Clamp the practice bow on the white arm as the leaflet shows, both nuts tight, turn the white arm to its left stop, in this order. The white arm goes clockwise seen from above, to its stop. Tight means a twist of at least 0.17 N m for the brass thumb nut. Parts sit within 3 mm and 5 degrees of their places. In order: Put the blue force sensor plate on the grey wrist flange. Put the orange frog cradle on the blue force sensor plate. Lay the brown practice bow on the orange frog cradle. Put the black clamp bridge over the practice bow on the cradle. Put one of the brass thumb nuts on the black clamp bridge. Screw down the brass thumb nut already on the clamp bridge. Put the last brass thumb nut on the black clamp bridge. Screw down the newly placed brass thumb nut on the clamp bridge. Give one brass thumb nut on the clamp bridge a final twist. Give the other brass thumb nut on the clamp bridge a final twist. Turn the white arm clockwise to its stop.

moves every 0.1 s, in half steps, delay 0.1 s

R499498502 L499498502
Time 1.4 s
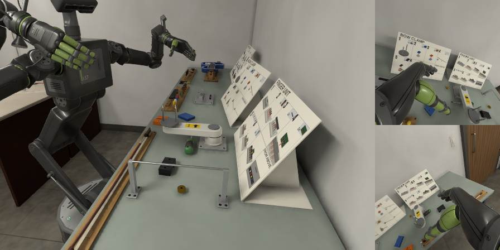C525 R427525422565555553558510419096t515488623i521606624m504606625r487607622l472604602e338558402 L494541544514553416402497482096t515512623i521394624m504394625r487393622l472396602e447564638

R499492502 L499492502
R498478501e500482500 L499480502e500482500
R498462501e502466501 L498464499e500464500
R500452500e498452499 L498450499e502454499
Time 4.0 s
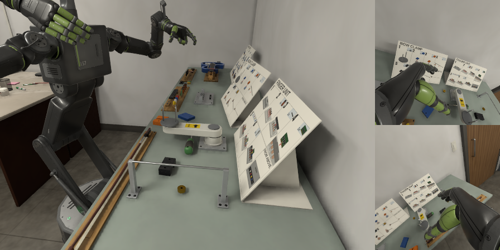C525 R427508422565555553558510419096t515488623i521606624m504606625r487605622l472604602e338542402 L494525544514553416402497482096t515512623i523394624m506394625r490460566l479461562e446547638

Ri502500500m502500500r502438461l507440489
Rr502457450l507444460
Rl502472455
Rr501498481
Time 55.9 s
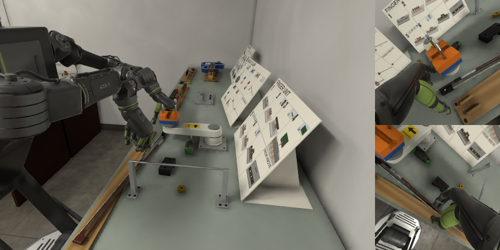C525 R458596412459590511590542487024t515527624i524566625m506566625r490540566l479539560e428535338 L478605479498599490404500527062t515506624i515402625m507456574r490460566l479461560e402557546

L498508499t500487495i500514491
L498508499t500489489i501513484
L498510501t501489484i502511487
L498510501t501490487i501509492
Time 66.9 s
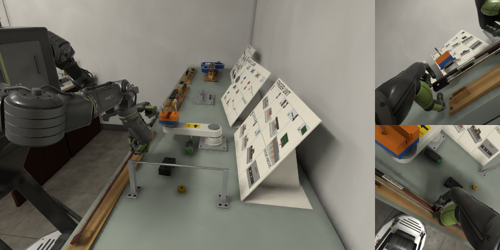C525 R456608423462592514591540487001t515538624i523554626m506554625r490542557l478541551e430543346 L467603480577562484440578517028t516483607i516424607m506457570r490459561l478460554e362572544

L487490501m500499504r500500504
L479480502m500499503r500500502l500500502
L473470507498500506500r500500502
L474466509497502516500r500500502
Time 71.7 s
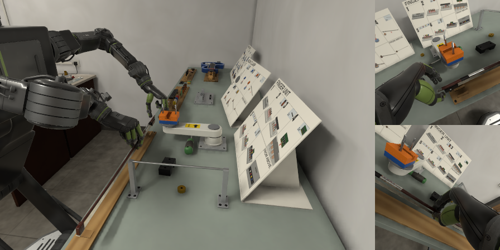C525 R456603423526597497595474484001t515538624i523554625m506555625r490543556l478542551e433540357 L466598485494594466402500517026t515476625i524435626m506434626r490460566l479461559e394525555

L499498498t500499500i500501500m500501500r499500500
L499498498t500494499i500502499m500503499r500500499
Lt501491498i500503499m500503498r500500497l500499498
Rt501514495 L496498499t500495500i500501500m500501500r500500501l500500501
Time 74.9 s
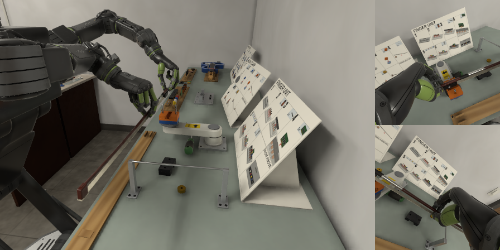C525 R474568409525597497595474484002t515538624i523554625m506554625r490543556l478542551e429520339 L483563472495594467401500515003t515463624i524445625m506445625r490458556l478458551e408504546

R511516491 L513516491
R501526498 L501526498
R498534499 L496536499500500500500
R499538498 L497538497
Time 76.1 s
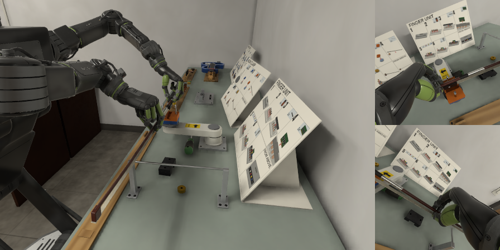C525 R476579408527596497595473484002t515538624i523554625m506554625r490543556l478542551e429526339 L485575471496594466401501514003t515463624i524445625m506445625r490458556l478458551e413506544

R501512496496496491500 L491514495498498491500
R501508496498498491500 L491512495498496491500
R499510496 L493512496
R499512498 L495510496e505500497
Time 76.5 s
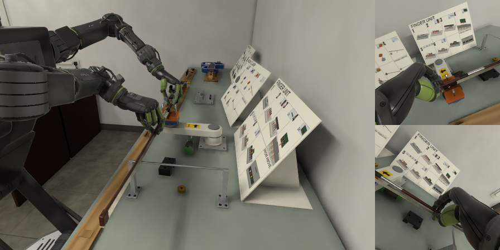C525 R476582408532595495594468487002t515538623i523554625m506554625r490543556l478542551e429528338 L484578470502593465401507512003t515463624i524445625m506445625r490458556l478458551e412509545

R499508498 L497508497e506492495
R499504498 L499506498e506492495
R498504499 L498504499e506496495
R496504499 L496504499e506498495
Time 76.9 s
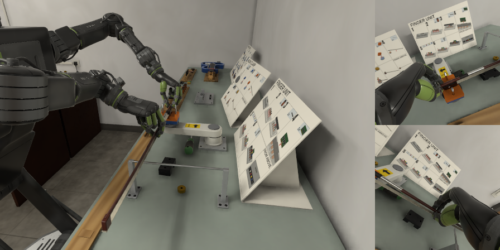C525 R477584408532595496594468487002t515538623i523554625m506554625r490543556l478542551e429530339 L484580470502593465401507512003t515463624i524445625m506445625r490458556l478458551e413508545

R496504499 L496504499e506498495
R497504497 L497504497e505500497
Le502502501
hold
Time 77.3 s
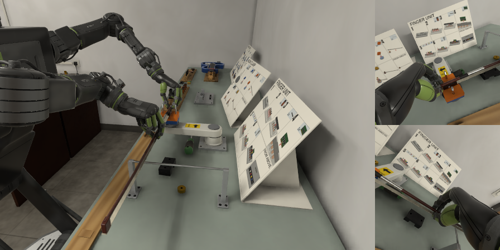C525 R476585407532595496594468487001t515538623i523554625m506554625r490543556l478542551e429530339 L484581470502593465401507512003t515463624i524445625m506445625r490458556l478458551e413508544

R498498499 L496498499
hold
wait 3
Li498509496r500499500
hold
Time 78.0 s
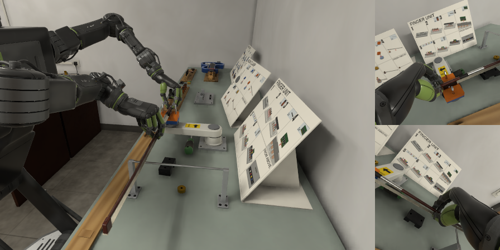C525 R477585408532595495594468487001t515538623i523554625m506554625r490543556l478542551e429530339 L484581470502593465401507512003t515463624i524445625m506445625r490458556l478458551e413509544

hold
R496502499 L497502497
R496506499 L495506496
R498506499 L497506497
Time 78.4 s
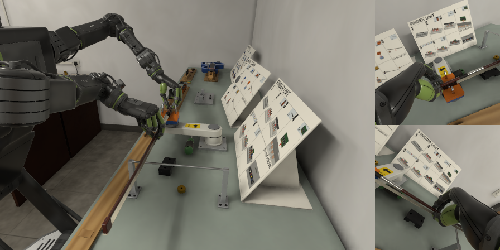C525 R476586408532595495594468487001t514538623i523554625m506554625r490543556l478542551e429531339 L484582470502594465401507512003t515463624i524445625m506445625r490457556l478458551e413509544

R498504499t501509497i499494498m500496498 L496506499t501490497i499507498m500505498
R498502499t500503499i500498499m500498499 Lt500497499i500502499m500502499e506494495
Rt500499500i500501500m500501500 L497498497t500501500i500499500m500499500
Rt500497500i500503500m500503500 L497498497t500503500i500497500m500497500
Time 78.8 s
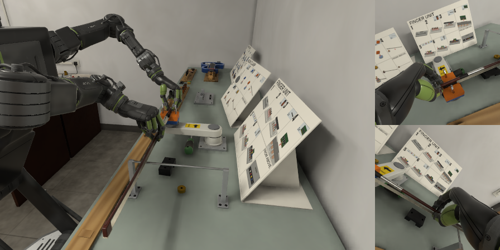C525 R476587408532595495594468487003t514537624i523554625m506555625r490543556l478542551e429531339 L484583470502593464401507512004t515464624i524444625m506445625r490457556l478458551e414508544

Rt500496500i500505500m500505500 Lt500505500i500496500m500495500
Rt501494500i500508500m500507500r500498504l500498504
Ri500506500r500499503l500499503 Lm500498500
R497498497t501498500r500498506l501498505
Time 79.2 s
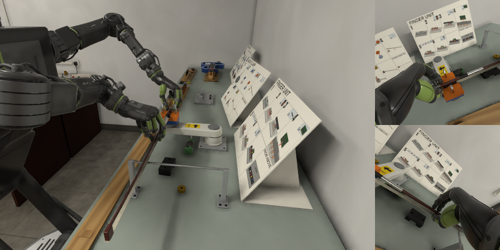C525 R476587408532595496594468487015t514531624i523561625m506561625r490542558l478541553e429532339 L484583470502593465401507512012t515467623i524440625m506440625r490457556l478458551e414508544

Lt500503501
R495498496l500500502
R492498498m501500500r500500502l500500502 Lt500503501
R492498500r500500502
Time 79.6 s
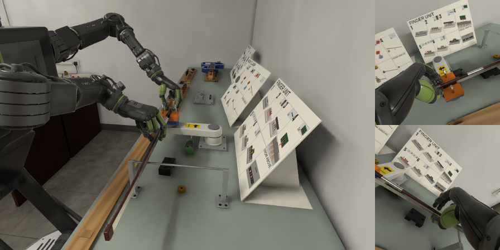C525 R476587408532595496594468487018t515530624i523563625m506563625r490540562l478540556e429532339 L484583470502593465401507512013t515467624i524440625m506440625r490457556l478458551e414508544

Rr500500502 Lt500504500
R496498499r500500502l500500502
R496498499r500500502
hold
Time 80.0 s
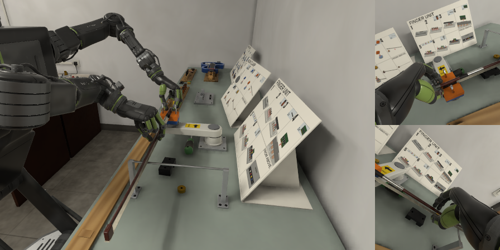C525 R475587408532595495594468487018t515530624i523563625m507563625r490540565l478539559e429532339 L484583470502593465401507512015t515469623i524440625m506440625r490457556l478458551e414508544

hold
R494498498
R492498498 Lt500501501
R490498497
R492498500
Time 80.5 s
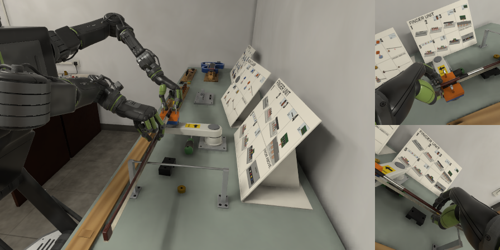C525 R474587408532595496594468487018t515530624i523563625m507563625r490540566l478539559e429532339 L484583470502593465401507512015t515469624i524440625m506440625r490457556l478458551e414508544

R494498498
R496498499 Lt499501501
hold
hold
R503496497
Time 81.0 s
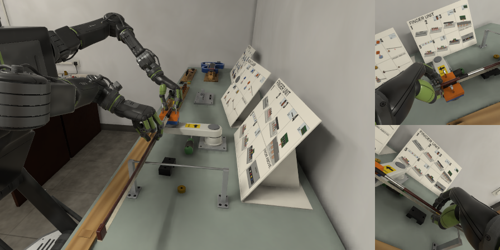C525 R474587408532595496594468487018t515530624i523563625m507563625r490540566l478539559e429532339 L484583470502593465401507512014t515469624i524440625m506440625r490457556l478458551e414508544

R509494496 Lt500501500
R509494496
R505496497
R502496499
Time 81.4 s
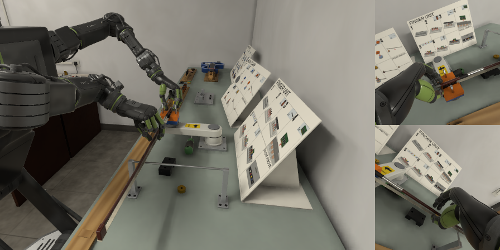C525 R475586408532595495594468487018t515530624i523563625m507563625r490540566l478539559e429532339 L484583470502593465401506512014t515469624i524440625m506440625r490457556l478458551e414508544

R501496498 Lt500501500
hold
R499498498 Lt500501499
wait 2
R499498498
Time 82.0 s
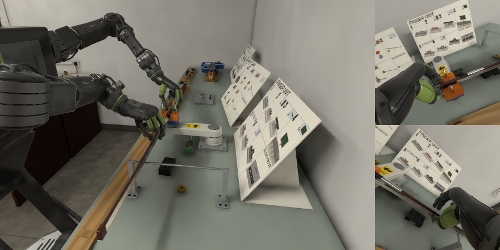C525 R476586408532595496594468487018t515530624i523563625m507563625r490540566l478539559e429532339 L484583470502593465401506512015t515469623i524440625m506440625r490457556l478458551e414508544

hold
R501496498 Lt499500501
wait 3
Lt499500500
hold
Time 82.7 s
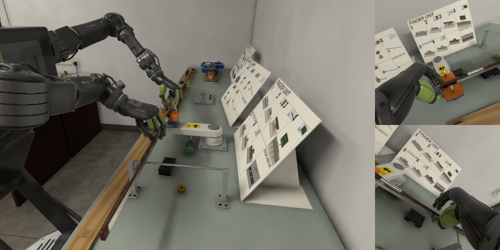C525 R476586408532595495594468487018t515530624i523563625m507563625r490540566l478539559e429531339 L484583470502593464401507512014t515469624i524440625m506440625r490457556l478458551e414508544

L499496498
R494498500 L499480498
R488494499e501492502 L498460499t500499500i500498500m500499500
R488478499e501484502 L493436504500504500500t501500500m500498500r500500503l500501501
R493460496e501474496 L482422513500508500500t501505500i499493500m500493500r500501504l501502505
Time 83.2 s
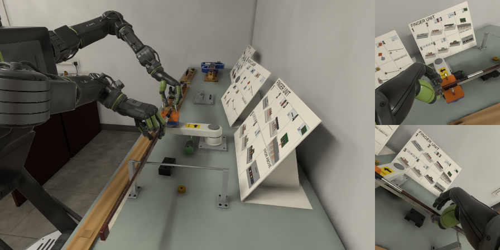C525 R475584408532595496594468487018t515530624i523563625m507563625r490540566l478539559e429530339 L483575471501594465401506513015t514468624i524439625m506439625r490457557l478459551e411504544

R496440484499500498500 L460430538502516499500t501518500i499482500m500482500r500502507l500501504
R496428472497500495500t500499500i500501500m500502500 L437454561504524499500t500529500i499476501m500471500r500501504l501501506e404570560
R497432453498502493500 L429466567502528501500t500528500i500472500m500476501r500500503
R498450435498502491500 L428476562501530502500t500519500m500482500r500500502l501501504
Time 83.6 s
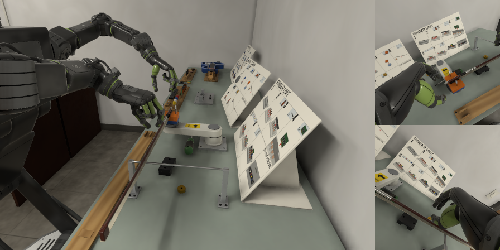C525 R475570402535594494593465486019t515530624i523564625m507564625r490540566l478539559e426522333 L472564482497594466404507528068t515495624i523413626m506412626r490458563l479461557e392518555

R498464420499502489500e457482433 L435478552504532501500r500500502l500500502e449648510
R499472402498504487500e444486421 L452478528508542502500
R499478387498504485500e429494415 L473478500510552501500i500499500r500501501
R498484399498504485500e432502426 L505480468509548498500
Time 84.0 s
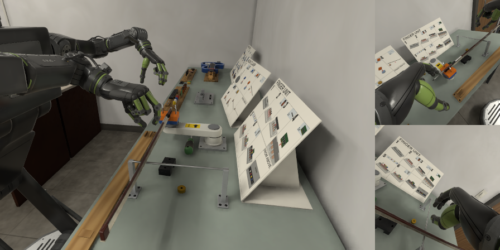C525 R475564382543590492589456485020t515529624i523564625m507565625r490540566l478539559e413520316 L461559489487595472418505557086t515504624i524403625m506403625r490459565l478461559e387533557

R497486418498504487500e441504444 L530488448504538499500r500501501e563346477
R498488429497504489500e443506452 L542496439504530499500e581372457
R499486418497504489500e428508446 L551500423505534497500
R498482399498504485500e408512442 L563496404505544497500
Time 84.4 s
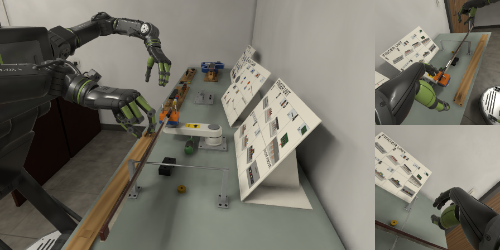C525 R475561364551585489584448484020t515529624i523564625m507565625r490540566l478539559e399521304 L470558476481596481436503577086t515504624i524403625m506403625r490460566l478461559e404504548

R496478384499504483500e393514444 L560498386503548497500
R495480380497504482500e389516451 L553502374504550495500
R496482382497504482500e394518463 L538510374502548494500
R498480385497504482500e401516474 L526516372502546494500
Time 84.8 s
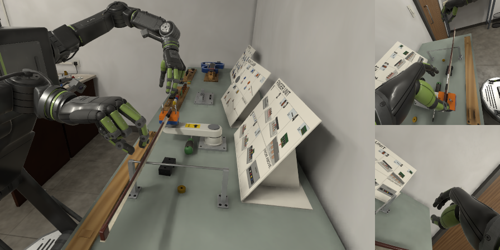C525 R475557338561578485576437483020t515529624i523564625m507565625r490540566l478539559e375524293 L481558451478597491469502595086t515504624i524403625m506403625r490460566l478461559e430498525

R498478385497506482500e409514482 L520522379502544494500
R497478387497506482500 L513514420499530496500e554534428
R497486422498502487500 L503506470499512498500e521526477
R496492472
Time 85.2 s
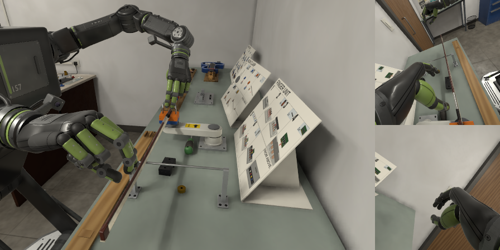C525 R474554315569570482568429482020t515529624i523564625m507565625r490540566l478539559e358527291 L484562432480598497492501600086t515504624i524403625m506403625r490460566l478461559e441503509

R498494501
R499496504500502500500
R499498502 L499498502
hold
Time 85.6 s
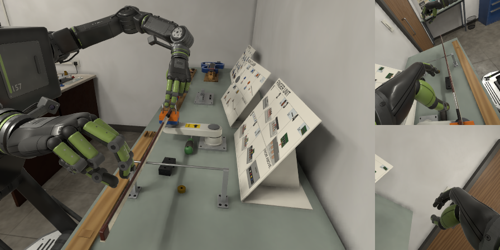C525 R474553315569570481568428482020t515529624i523564625m507565625r490540566l478539559e358527291 L484562433480598497491502600086t515504624i524403625m506403625r490460566l478461559e441503510

hold
hold
R496496505
R498494508 L498498508
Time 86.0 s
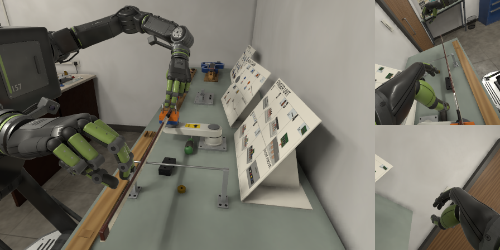C525 R474554315569570481567428482020t515529624i523564625m507565625r490540566l478539559e358527291 L484562433480598497491502600086t515504624i524403625m506403625r490460566l478461559e441503510

hold
L498498506
R497498503
hold
hold
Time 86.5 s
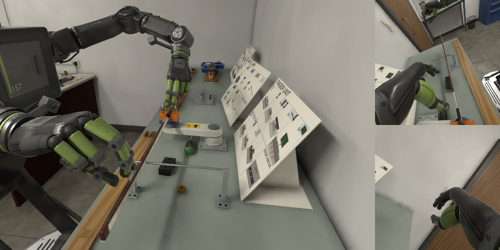C525 R474553315569570481567428482020t515529624i523564625m507565625r490540566l478539559e359527291 L484562434480598497491502600086t515504624i524403625m506403625r490460566l478461559e441503510

L498496506
L499492516502498501500
L501486534504494499500
L502480551507490496500
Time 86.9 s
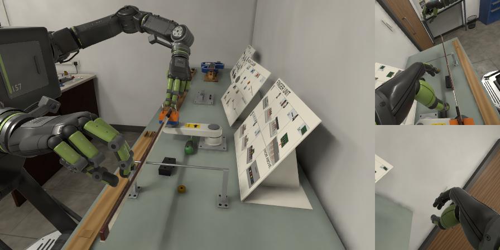C525 R474553315569570481568428482020t515529624i523564625m507565625r490540566l478539559e358527291 L485560437480598498489500599086t515504624i524403625m506403625r490460566l478461559e440502512

L501472567510488495500
L498466585512486495500
L495462598513480498500
L488460607515478498500
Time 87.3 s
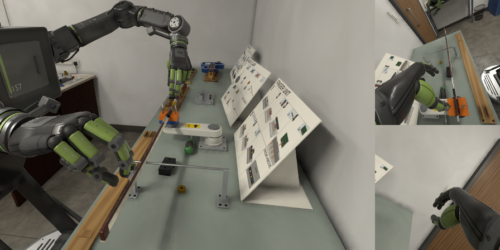C525 R474553316569570481567428482020t515529624i523564625m507565625r490540566l478539559e358527291 L485554454483599504478492597086t515504624i524403625m506403625r490460566l478461559e431497522

L481458615514474496500
L471462621511472497500
L463466621511470499500
L455474612508470500500
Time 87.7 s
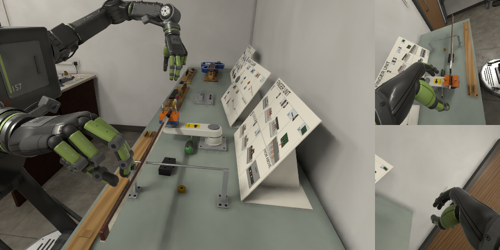C525 R474553316569570481567428482020t515529624i523564625m507565625r490540566l478539559e358527291 L480546480485598509457485589086t515504624i524403625m506403625r490460566l478461559e415495537

L449482604506470502500
L445492590502470501500
L445502576499470502500
L446512557498474501500e438564542
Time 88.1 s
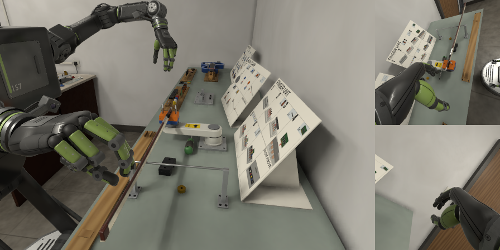C525 R474553316569570481567428482020t515529624i523564625m507565625r490540566l478539559e359527291 L469544500483598506438484577086t515504624i524403625m506403625r490460566l478461559e398504550

L451518540496478501500e444568534
L457522521494480500500e455576527
L463522504491484502500
L472522490492488500500
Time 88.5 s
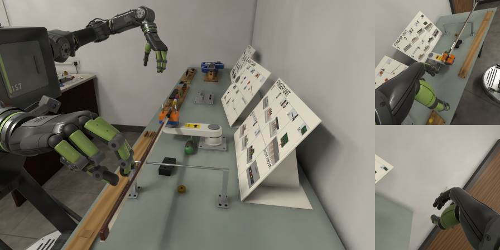C525 R474553316569570481567428482020t515529624i523564625m507565625r490540566l478539559e359527291 L460549505483598498427488567086t515504624i524403625m506403625r490460566l478461559e389521556

Re501500498 L479520479492490498500e495580503
L486516471490494497500e503572497
L491510466491496495500e515564490
L493506467493496496500e516558488
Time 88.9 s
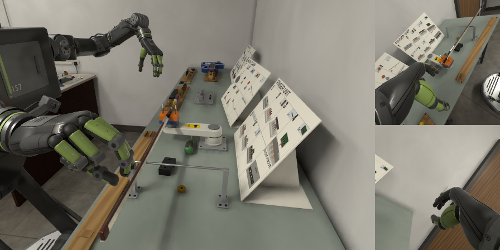C525 R474553316569570481567428482020t515529624i523564625m507565625r490540566l478539559e359526291 L457553500485599491423494563086t515504624i524403625m506403625r490460566l478461559e389538556

L495504467495498496500e518550487
L496500470495500496500e518540487
L497498474495500496500e515528490
L497498482e513520491
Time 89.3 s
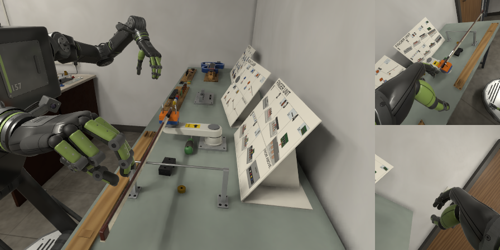C525 R474553316569570481568429482020t515529624i523564625m507565625r490540566l478539559e359526291 L457554493488598487422499563086t515504624i524403625m506403625r490460566l478461559e393547553

L496498491499500498500
hold
L498498499
hold
